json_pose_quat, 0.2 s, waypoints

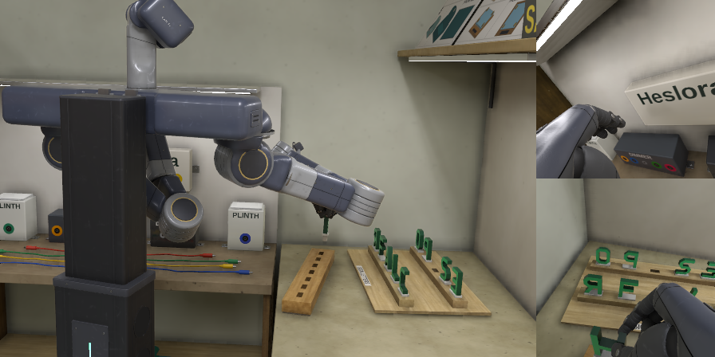R 551 -295 1036, 48 4 -87, 9 -100 0, 0, tips 15 36 124, 16 59 125, 6 44 67, -10 41 59, -22 41 54. L 388 229 1182, 34 20 -92, -53 -77 -36, 96, tips 15 12 123, 21 -106 124, 4 -106 125, -13 -107 122, -28 -104 102. Base. Camera -1126 -644 1462, 94 29 -19, 30 -95 3
{"right": {"position": [0.551, -0.295, 1.036], "rotation": [0.011, -0.967, -0.044, -0.251], "gripper": 0.000, "thumb": [0.015, 0.036, 0.124], "index": [0.016, 0.059, 0.125], "middle": [0.006, 0.044, 0.067], "ring": [-0.010, 0.041, 0.059], "little": [-0.022, 0.041, 0.054]}, "left": {"position": [0.388, 0.229, 1.182], "rotation": [0.149, -0.932, 0.304, -0.133], "gripper": 0.096, "thumb": [0.015, 0.012, 0.123], "index": [0.021, -0.106, 0.124], "middle": [0.004, -0.106, 0.125], "ring": [-0.013, -0.107, 0.122], "little": [-0.028, -0.104, 0.102]}, "base": [0.000, 0.000, 0.000]}

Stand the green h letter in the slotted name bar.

{"right": {"position": [0.551, -0.285, 1.013], "rotation": [0.010, -0.967, -0.040, -0.251], "thumb": [0.016, 0.043, 0.122], "index": [0.017, 0.054, 0.124], "middle": [0.006, 0.044, 0.066], "little": [-0.021, 0.041, 0.053]}, "left": {"position": [0.387, 0.228, 1.182]}}
